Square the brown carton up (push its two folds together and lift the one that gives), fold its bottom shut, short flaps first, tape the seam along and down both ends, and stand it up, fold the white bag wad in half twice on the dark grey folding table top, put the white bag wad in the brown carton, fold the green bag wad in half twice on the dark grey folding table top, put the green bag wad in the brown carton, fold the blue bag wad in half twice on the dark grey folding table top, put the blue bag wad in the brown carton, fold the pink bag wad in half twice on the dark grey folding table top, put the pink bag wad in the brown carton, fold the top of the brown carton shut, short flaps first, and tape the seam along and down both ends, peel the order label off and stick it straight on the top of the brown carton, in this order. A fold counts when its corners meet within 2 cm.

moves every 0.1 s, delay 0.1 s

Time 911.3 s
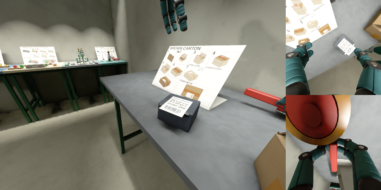C526 R637551334496595530416513447016t500483645i512516646m488516646e629484243 L528486346542591507498508400109t500564645i512437647m488438647e452439288 E502525

R529474500521514491500
R528474497521515489500
R525475495520515488500
R522478495520515487500
R518481495519515486500
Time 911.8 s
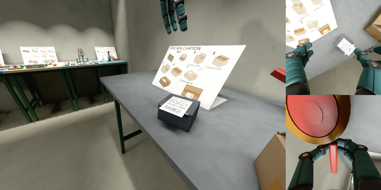C526 R653537334524577560411542482016t500483645i512516646m488515646e636475226 L528486346542591507498508400109t500564645i512437647m488438647e452439288 E502525

R515482494517515485500
R512485494516515484500
R510486496516514484500
R506480497511509489500
R501472499505504495500
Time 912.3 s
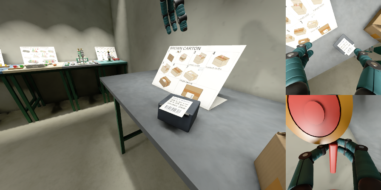C526 R662527331560542568428565524016t500483645i512517647m488515646e637479220 L528486346542591507498508400109t500564645i512437647m488438647e452439288 E502525

R497465501508505500500i500478490m500481492
R493463502516509504500
R491462502521509507500
R491461502522506507500
R492460502522502507500
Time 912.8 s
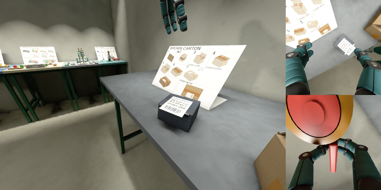C526 R660508332567527569429550549016t500483645i512517647m488516646e637478220 L528486346542591507498508400109t500564645i512437647m488438647e452439288 E502525

R492461502522498508500
R492460502521496510500
R491461502521495511500
R491460502521494512500
R492461502520493513500
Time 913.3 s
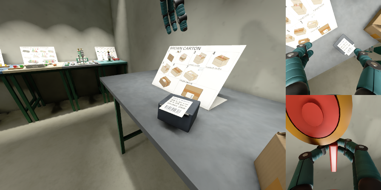C526 R656486333561508579421513559016t500483645i512517646m488516646e638475215 L528486346542591507498508400109t500564645i512437647m488438647e452439288 E502525

R492460502520492514500
R492462503520492515500
R491464503519491516500
R489467503518490517500
R484473505517489518500
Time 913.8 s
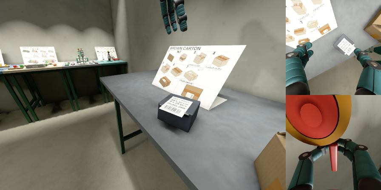C526 R651466335548492587415469544016t500483645i512516646m488516646e639479212 L528486346542591507498508400109t500564645i512437647m488438647e452439288 E502525

R478478507515489519500
R471486509511489521500i500480492e496516513
R466494511508488522500e495513515
R465498512506488523500e495513515
R465498511505488523500
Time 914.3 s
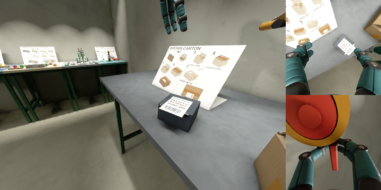C526 R637458340534487593429431516016t500483645i512516646m488516646e637489217 L528486346542591507498509400109t500564645i512437647m488438647e452439288 E502525

R466500511503488524500
R469499511502488523500
R479498507501492515500
R492500502
hold
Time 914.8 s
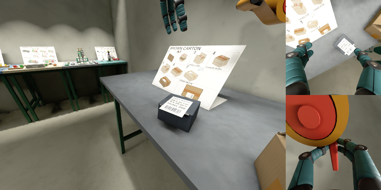C526 R622458346520493598456410502016t500483645i512515646m488516646e634494225 L528486346542591507498508400109t500564645i512437647m488438647e452439288 E502525

hold
hold
hold
B498500497
B493502489
B484505476
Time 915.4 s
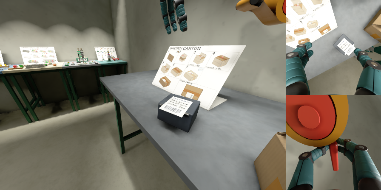C526 R622458346520493598456410502016t500483645i512515646m488516646e634494225 L528486346542591507498508400109t500564645i512437647m488438647e452439288 E502525

B475508462
B468511450
B462513440
B458515433
R499499499500500501500 B455516428
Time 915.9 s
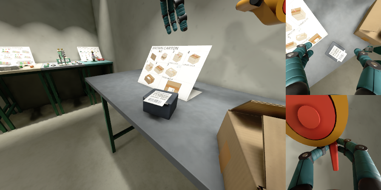C526 R622458346520492598456410502016t500483645i512515646m488516646e633494225 L528486346542591507498508400109t500564645i512437647m488438647e452439288 E502525

B453517425
B453517426
B455516429
B459514435
B464512442
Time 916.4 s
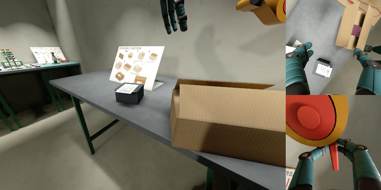C526 R622458346520492598456410502015t500483645i512515646m488516646e634494226 L528486346541591507498508400109t500564645i512437647m488438647e452439288 E502525

B471510452
B478507464
B486504478
B494502491
R500500503
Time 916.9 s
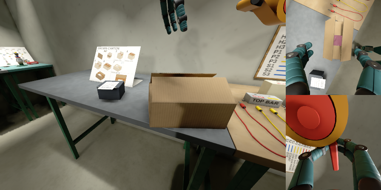C526 R622458346520492598456410502015t500483645i512515646m488516646e634494226 L528486346541591507498509400109t500564645i512437647m488438647e452439288 E502525

hold
hold
hold
hold
hold
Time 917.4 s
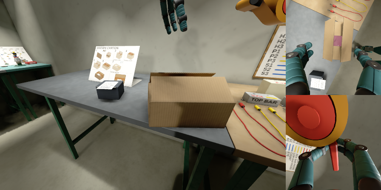C526 R622458346520493598456410502016t500483645i512515646m488516646e634494225 L528486346542591507498508400109t500564645i512437647m488438647e452439288 E502525

hold
R504524497 L500519498t500494500i500504500m500503500
R507548494500499501500 L501538496499501500500t500486500i500512500m500511500
R509560494 L502548495498501501500m500511500
R510555494501499501500 L502544496498501501500i500510500m500511500e498518505
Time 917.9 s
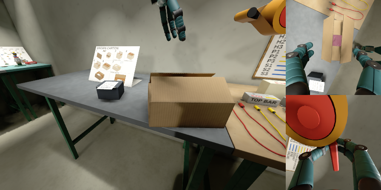C526 R623469345520494598457410503016t500483645i512515646m488516646e632501222 L528495345542591506498508400099t500558645i512442647m488441647e450442290 E502525

R510558493500499502500 L501545495t500496500i500505500m500504500e499518505
R509558493 L501543495499501500500t500503501i500501500m500500499e500519504
R509556493 L501526497t500499501i500506500m500506500e500512503
R508557494500499501500 Lt500501500i500501500m500502500
R505556494 L499501500t500495499i500504500m500504500
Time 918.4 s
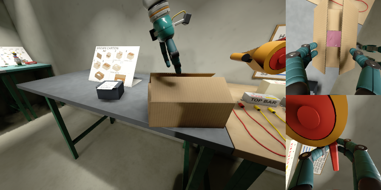C526 R628500341518493598458409502016t500483645i512515646m488516646e623522211 L529516343541591503496505400084t500552646i512452647m488451646e450451292 E502525

R501549495500500502500 L499498500500500500500t500485499i500510500m500510500
R496543497 Lt500498500i500499500m500499500
R491537499 Li500496500
R488533500
R487529500
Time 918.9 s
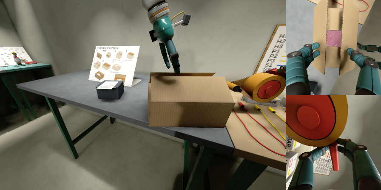C526 R627526339518494598459409502016t500483645i512515646m488516646e609536207 L528516343541591503496505400074t500546646i512455647m488455647e449451292 E502525

R492517500
R497505500
hold
hold
hold
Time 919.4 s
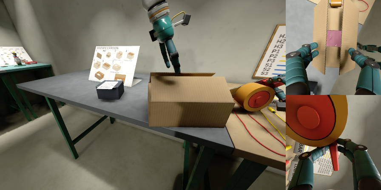C526 R624534339518494598459409502016t500483645i512515646m488516646e602541208 L528516343541591503496505400078t500548646i512452647m488453647e449451292 E502525

hold
L500499500
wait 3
R499500500 L500510499
R498500500 L500521499
R497501500 L500526500
R496500500501499501500 L500525500
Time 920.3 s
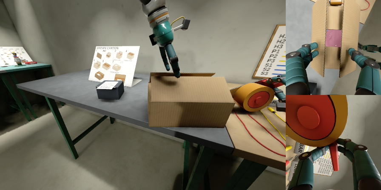C526 R624535339518494598459409502016t500483645i512515646m488516646e602541208 L528519343541591503496505400079t500548646i512452647m488453647e449454293 E502525

R496500500 L500525499
R497500500 L500526499
R497500500 L500522500t500501500
R497500501 L499519499
R497501501 L499517499e503506500
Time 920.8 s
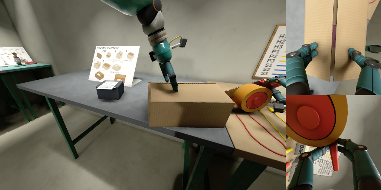C526 R622535339517494598459409501016t500483645i512515646m488516646e601542208 L529532343541591503496505400079t500548646i512452647m488452646e450461293 E502525

R497500501 L499516499
R497500500 L499512499t500503500
R497500500500499501500
Lt500503500m500498501
hold
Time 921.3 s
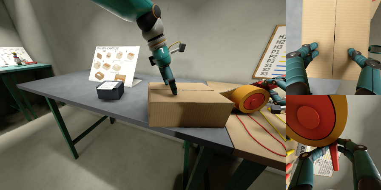C526 R620537339517494598460408501016t500483645i512515646m488516646e600543208 L529534343542591503497505400077t500548645i512452647m488453646e451463293 E502525

hold
Lt500504500
Lm500497501
R500498503
Lt500505501
hold
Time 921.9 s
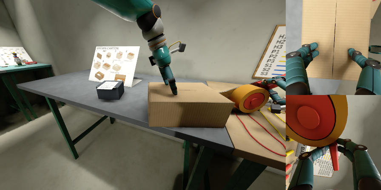C526 R620536339516494598460408501016t500483645i512515646m488516646e600543208 L529534343542591503497505400078t500548645i512452647m488453647e451462294 E502525

hold
Lm500495500
R498499501 Lt500505500
R496499501 Lt500506500
R495499501
R496499501 Lm500494500
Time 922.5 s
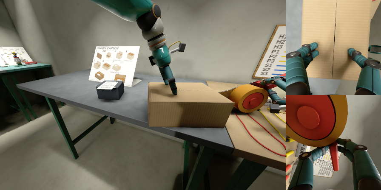C526 R619536339516494598460408501016t500483645i512515646m488516646e600543208 L529534343542591503497505400078t500548645i512452647m488454647e451463293 E502525

hold
Lt500507500
Lm500495500
Lm500495500
R499499500
R497499500
R496500501 Lt500507500
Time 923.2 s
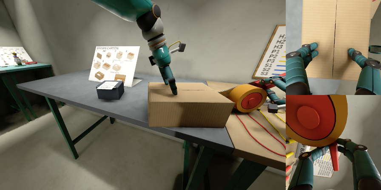C526 R618536339516494598460408501016t500483645i512515646m488516646e599543208 L529534344542591503497505400079t500548645i512452647m488451646e451463293 E502525

R495500501
R495499501
Rt500526486i500483492m500480492 Lt500508501
hold
Lm500497501
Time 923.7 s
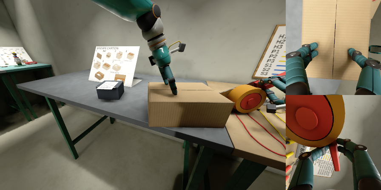C526 R617536339517494598459409501016t500483645i512515646m488516646e598544208 L529534344542591503497505400079t500548645i512452647m488451646e451463293 E502525

Lt500508500
hold
R497499501501500503500 Lm500497500
R498499502501500505500 Lt500499500i500503500m500502500
R498498502501499506500 Lt500494500i500506500m500505500
